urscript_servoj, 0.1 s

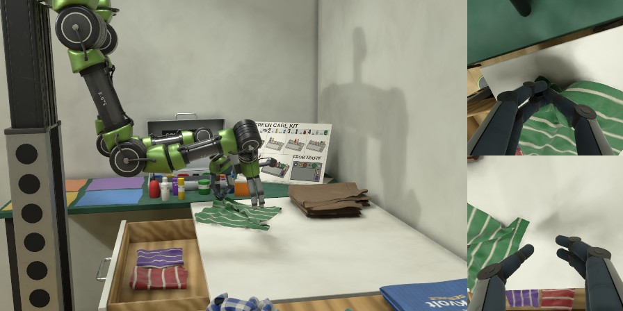R joints 5 11 94 43 -97 90, 569 -182 914, 17 3 -98, 1 -100 -3, 34, tips 0 -26 146, 12 25 147, -12 25 146. L joints 2 -4 101 15 -61 154, 500 215 841, -2 3 -100, 93 -36 -3, 0, tips 0 6 144, 12 -6 147, -12 3 144. Torso joints 699. Base. Camera 297 -1696 1326, 13 98 -17, 99 -14 -2
servoj([0.0879, 0.1966, 1.6375, 0.7514, -1.6954, 1.5694]) # right
rq_move(187) # right
set_thumb([0.000, -0.026, 0.146]) # right
set_index([0.012, 0.025, 0.147]) # right
set_middle([-0.012, 0.025, 0.146]) # right
servoj([0.0358, -0.0662, 1.7569, 0.2620, -1.0722, 2.6816]) # left
rq_move(255) # left
set_thumb([0.000, 0.006, 0.144]) # left
set_index([0.012, -0.006, 0.147]) # left
set_middle([-0.012, 0.003, 0.144]) # left
set_torso([0.699])
set_base([0.000, 0.000, 0.0000])

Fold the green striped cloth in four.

rq_move(186) # right
servoj([0.0381, -0.0707, 1.7789, 0.2809, -1.0757, 2.6717]) # left
rq_move(254) # left
set_thumb([0.000, -0.025, 0.124]) # left
set_index([0.012, 0.021, 0.131]) # left
set_middle([-0.012, 0.022, 0.132]) # left
set_base([0.000, 0.000, 0.0002])
